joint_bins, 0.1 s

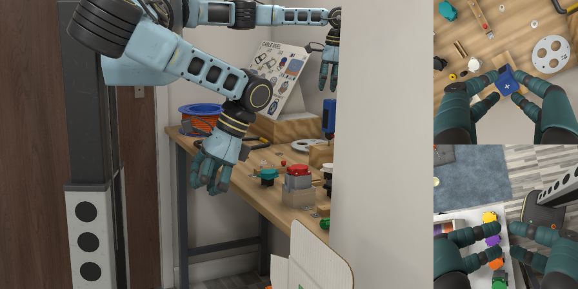R joints 40 98 -70 134 -95 89 115, 202 -374 196, -43 -10 -90, -23 97 0, 9, tips 19 -13 109, 19 12 109, -19 13 109, -19 -13 109. L joints 83 49 -83 59 -94 96 96, 550 404 269, -12 1 -99, 7 100 0, 19, tips 19 18 130, 19 -17 129, -19 -16 129, -19 16 129. Torso joints 827. Base. Camera 293 -1351 575, -6 96 -28, 100 6 -1

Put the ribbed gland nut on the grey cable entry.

128 128 128 128 128 128 128 20 128 128 128 128 128 128 128 128 128 128 128 128 129 131 126 136 126 131 112 57 128 131 129 128 124 129 128 123 129 128 133 129 128 128 128 128
